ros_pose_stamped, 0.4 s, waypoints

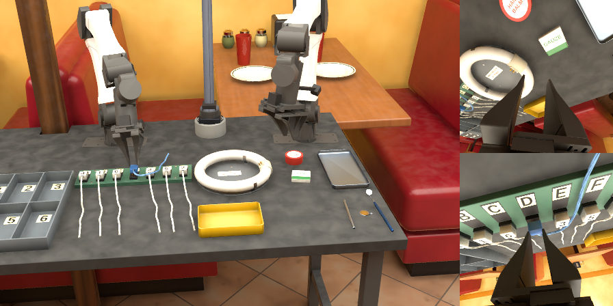R 300 -194 54, 54 10 -84, -10 99 6, 19. L 295 232 126, 15 -17 -97, 77 63 1, 34. Camera 1596 113 730, -89 -3 -45, -2 100 -3
right_pose: {position: {x: 0.2997, y: -0.1937, z: 0.0537}, orientation: {x: -0.042, y: 0.957, z: 0.042, w: 0.282}}
right_gripper: {position: 0.0186}
left_pose: {position: {x: 0.2950, y: 0.2325, z: 0.1261}, orientation: {x: 0.426, y: 0.898, z: -0.046, w: 0.106}}
left_gripper: {position: 0.0345}

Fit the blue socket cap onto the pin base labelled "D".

right_pose: {position: {x: 0.3057, y: -0.1936, z: 0.0557}, orientation: {x: -0.037, y: 0.952, z: 0.040, w: 0.300}}
right_gripper: {position: 0.0087}
left_pose: {position: {x: 0.2949, y: 0.2318, z: 0.1256}, orientation: {x: 0.425, y: 0.898, z: -0.045, w: 0.106}}
left_gripper: {position: 0.0343}
